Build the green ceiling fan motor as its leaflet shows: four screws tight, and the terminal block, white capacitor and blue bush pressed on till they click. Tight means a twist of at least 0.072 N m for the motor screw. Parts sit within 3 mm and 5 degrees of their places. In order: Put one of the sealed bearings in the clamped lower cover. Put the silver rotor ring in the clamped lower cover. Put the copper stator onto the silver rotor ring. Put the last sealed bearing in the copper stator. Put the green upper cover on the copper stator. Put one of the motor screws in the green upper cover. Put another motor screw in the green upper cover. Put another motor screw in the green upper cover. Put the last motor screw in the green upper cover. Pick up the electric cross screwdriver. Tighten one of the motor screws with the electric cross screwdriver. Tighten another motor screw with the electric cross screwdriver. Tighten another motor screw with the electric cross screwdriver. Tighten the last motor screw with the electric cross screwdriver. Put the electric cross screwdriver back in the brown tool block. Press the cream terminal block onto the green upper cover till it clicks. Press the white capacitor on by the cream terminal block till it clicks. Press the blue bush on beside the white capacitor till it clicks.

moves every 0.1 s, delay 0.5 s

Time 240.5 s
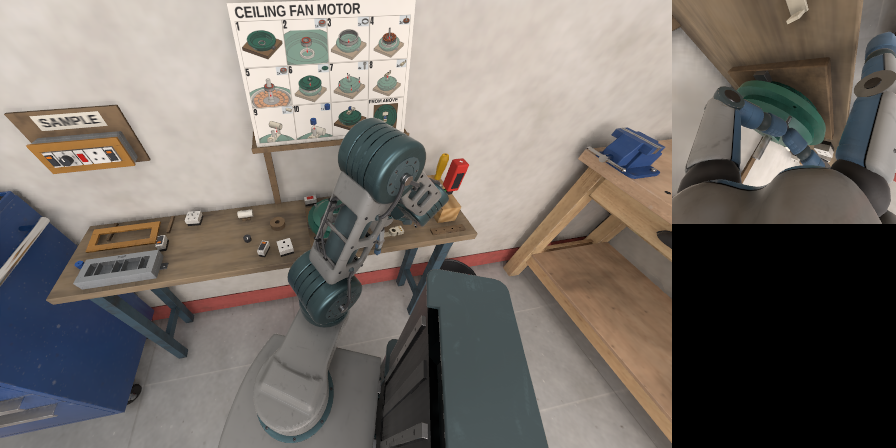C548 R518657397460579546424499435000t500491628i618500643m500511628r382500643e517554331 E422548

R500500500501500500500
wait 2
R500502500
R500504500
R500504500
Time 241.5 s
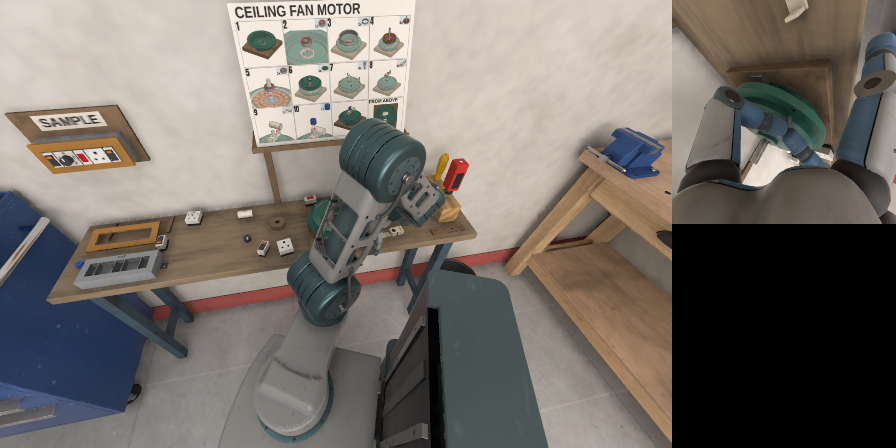C548 R517658398460579547424500435000t500491628i618500643m500511628r382500643e517554332 E422548

R500501500
R500501500
R500502500
hold
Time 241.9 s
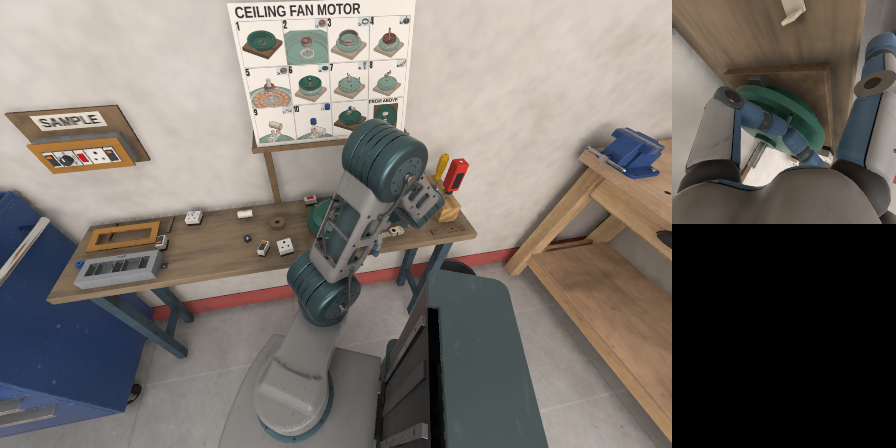C548 R517660398460579547424500435000t500491628i618500643m500511628r382500643e518555333 E422548

hold
R500500500
hold
hold
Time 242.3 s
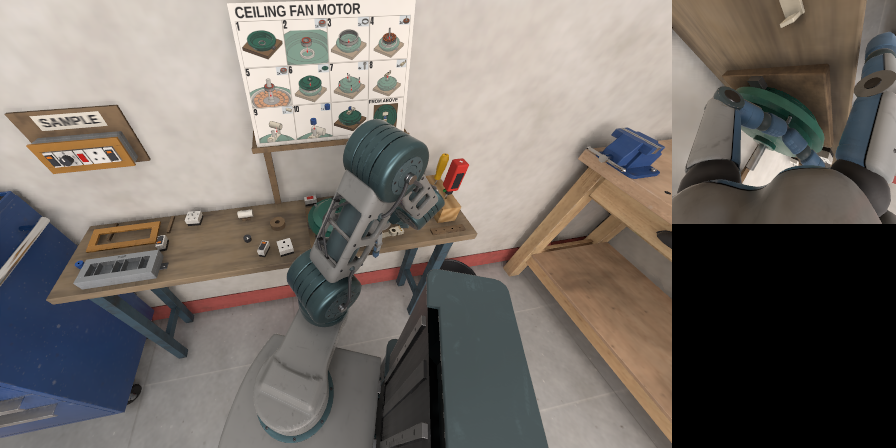C548 R517661398460579547424500435000t500491628i618500643m500511628r382500643e518555333 E422548

hold
hold
R500501500
hold
R500502500
hold
R500502500
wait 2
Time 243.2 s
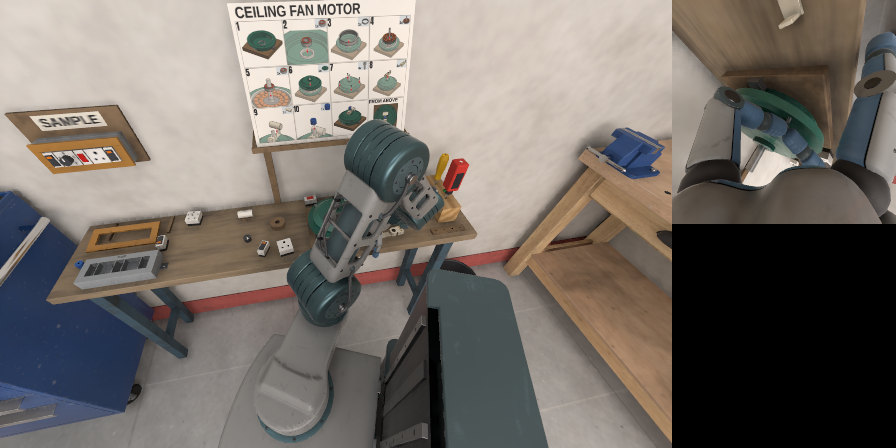C548 R517661398460579547424500435000t500491628i618500643m500511628r382500643e519555334 E422548

hold
hold
Rt500501499i502500499m500498499r498500499
Rt500500501i501500500m500499500r501500500
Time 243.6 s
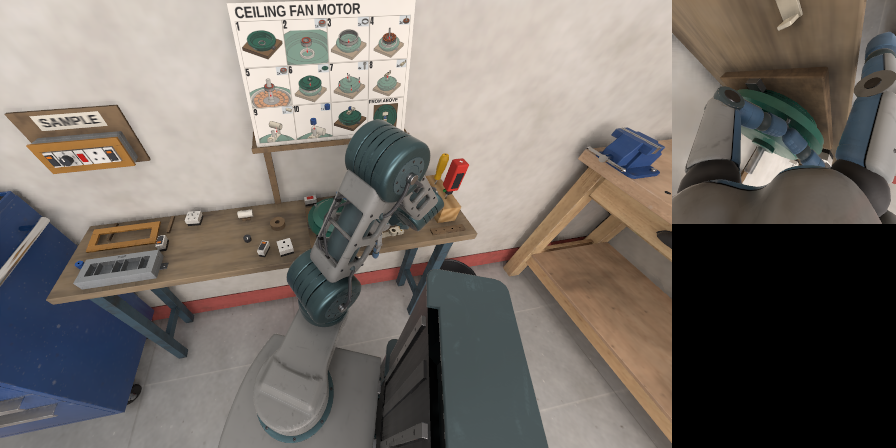C548 R517662398460579547424500435000t500491628i618500643m500511628r382500643e519556334 E422548

Rt500498500i499500500m500502500r501500500
Rt500495500i499500501m500505500
Rt500489499i501500499m500510499r498500499
Ri503500497m500508500r497500498
Rt500494500i504500497m500505500r497500498
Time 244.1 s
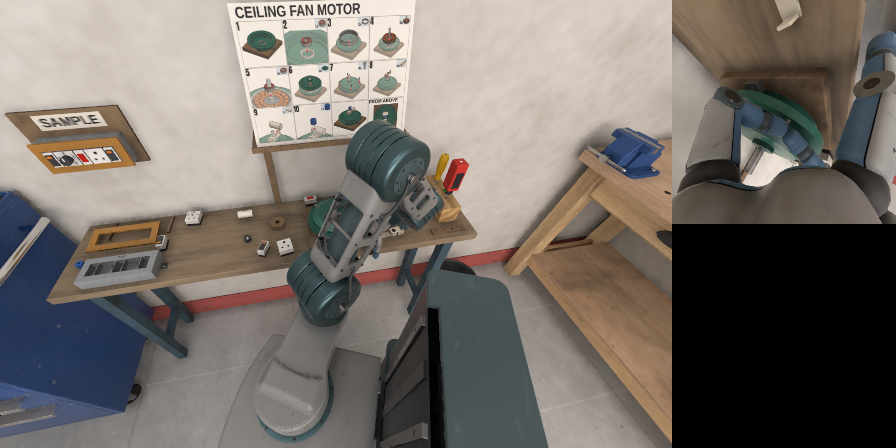C548 R517662398460579547424500435000t500491628i620500642m500511628r380500642e519556334 E422548

Rr496500497
Ri503500498
hold
Ri501500499
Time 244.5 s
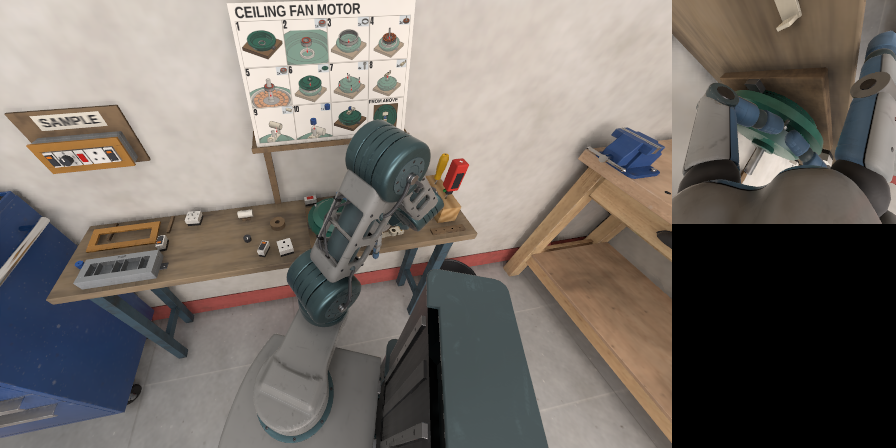C548 R517662398460579547424500435014t500484628i620500642m500517628r381500642e519556334 E422548

hold
hold
R502493498
R505484496499501501500
R510474494498504502500
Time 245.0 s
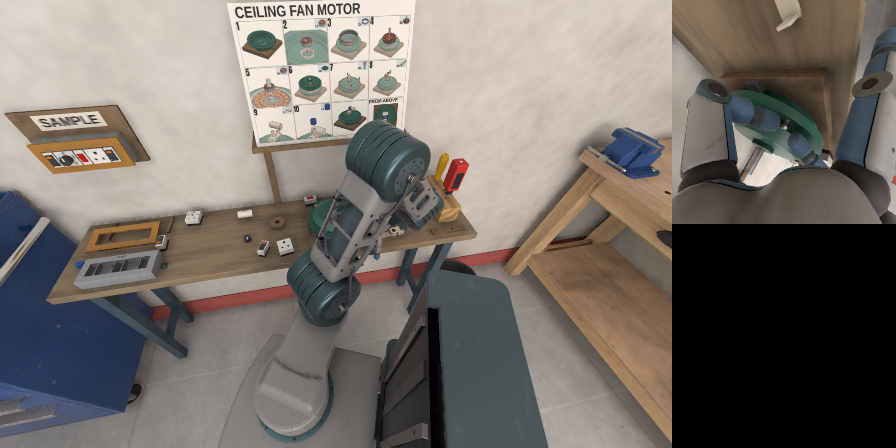C548 R517662398460579547424500435021t500480628i624500638m500520628r376500638e519556334 E422548

R514469495496508504500
R515476498494514508500
R517488500493519511500
R518496502492523513500
R520497502491526514500
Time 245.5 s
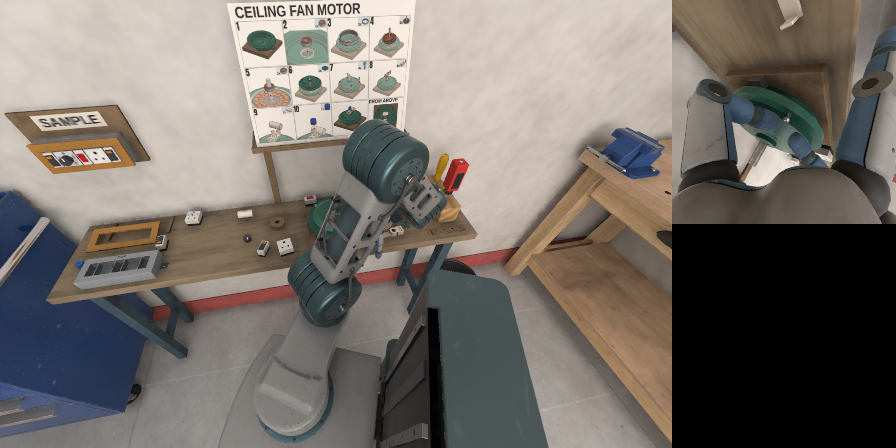C548 R519658397460579547423499436021t500480628i624500638m500520628r376500638e518555332 E422548

R520497502490527514500
R520497502490527515500
R520497502490526515500
R520497502490526514500
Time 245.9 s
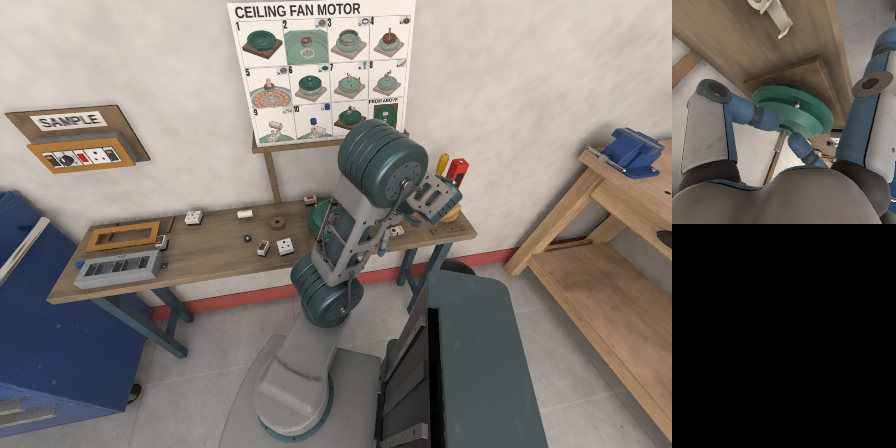C548 R526650396462578549412484456021t500480628i624500638m500520628r376500638e516553328 E422548

R520497502490527514500
R520497503490527514500
R519500503491527515500
R518502503492527516500
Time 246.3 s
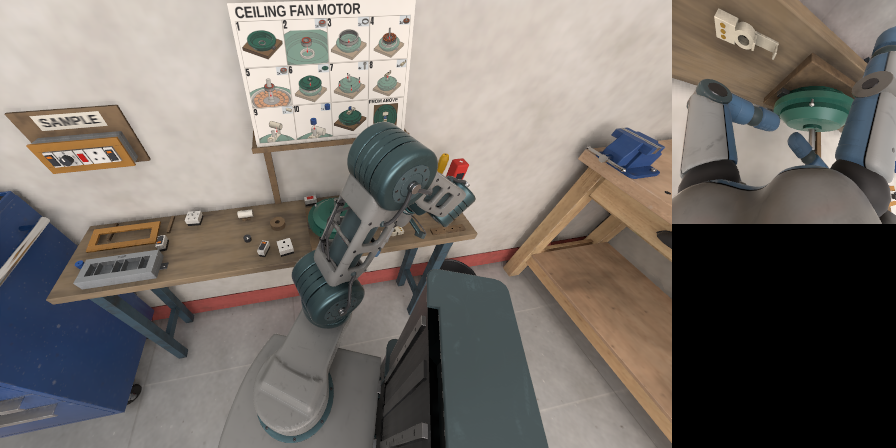C548 R534648397465578552408461496021t500480628i624500638m500520628r376500638e519554328 E422548

R517504503493527516500
R517504503493527516500
R517505503493527516500
R517505503493526516500
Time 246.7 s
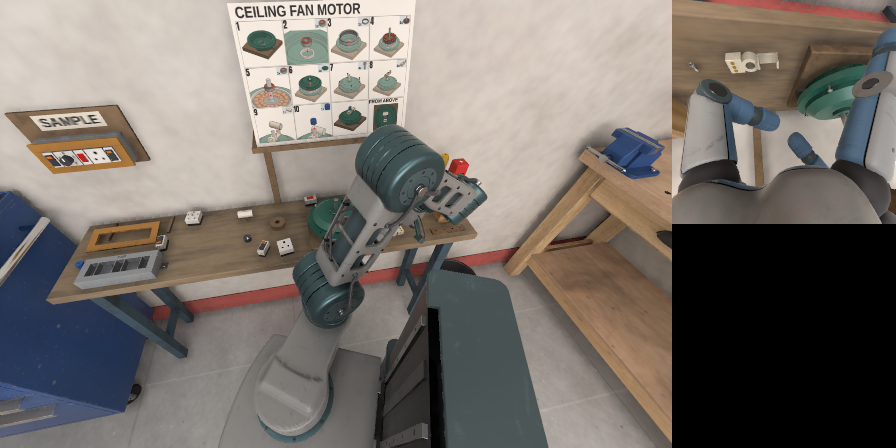C548 R542647398469579553424446536021t500480628i624500638m500520628r376500638e522555328 E422548

R516505503493526516500
R516504503493527515500
R516504503492527515500
R516505503493527516500
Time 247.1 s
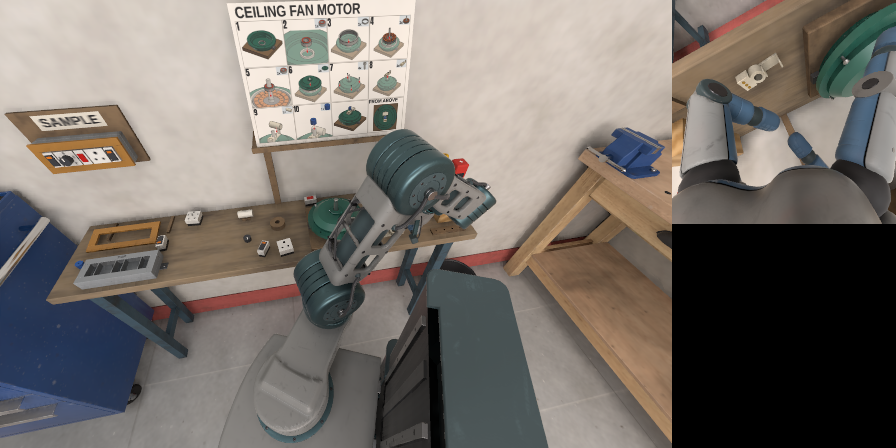C548 R550649399472578556459437566021t500480628i624500638m500520628r376500638e527557328 E422548

R516506503493527516500
R516507503494527516500
R513510504495526517500
R512513505495527517500
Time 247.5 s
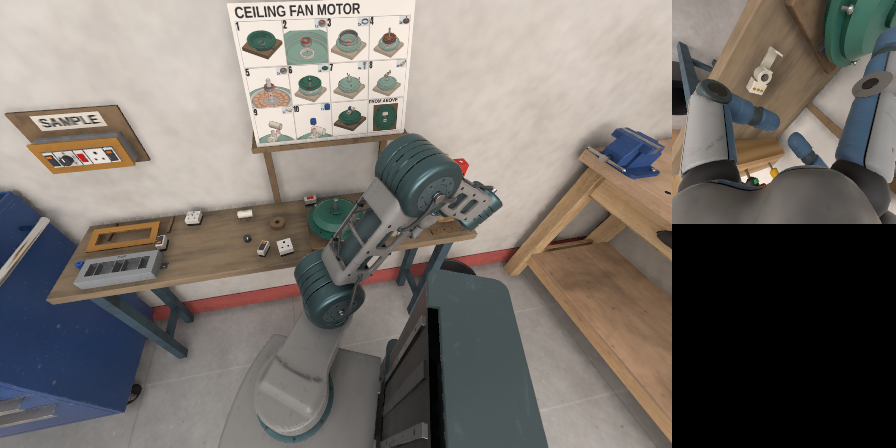C548 R557651401476578558502441580021t500480628i624500638m500520628r376500638e530559329 E422548

R511515504495527517500
R510514505496527516500
R511514504496527516500
R510514504496526516500
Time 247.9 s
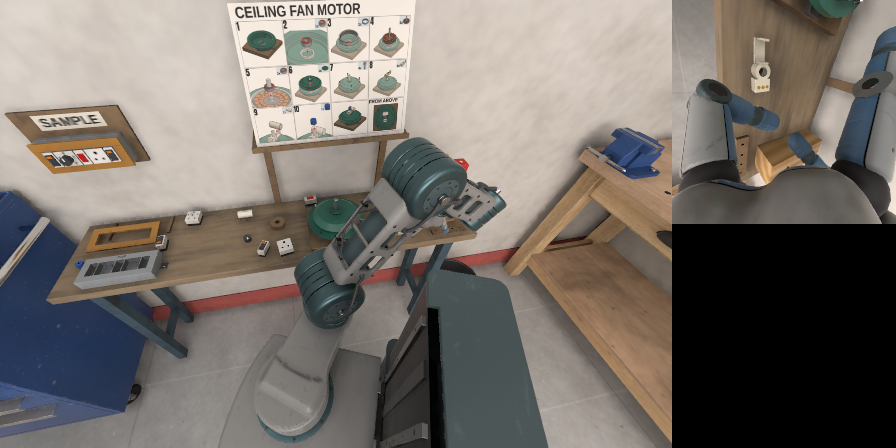C548 R563654402480578559546454576021t500480628i624500638m500520628r376500638e533561330 E422548

R509513504496524515500
R508513504497521513500
R505516506498515509500
R503519507498510506500
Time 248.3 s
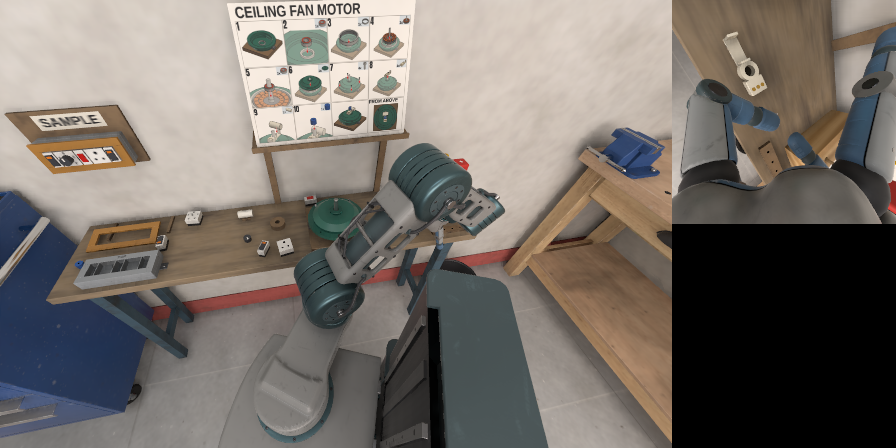C548 R568660404484578560581475553021t500480628i624500638m500520628r376500638e537565332 E422548

R500520507499505503500
R499519507
R499515505
R499511504
